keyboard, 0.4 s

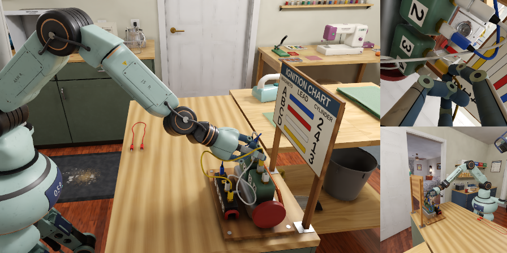R 187 469 637, 86 50 5, 50 -86 6, 24, tips 0 28 103, 9 13 148, -10 13 148. Base. Camera 1514, 0 50 87, 100 1 0

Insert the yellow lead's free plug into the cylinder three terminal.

> d3 r22 x4 middle 0 1 1
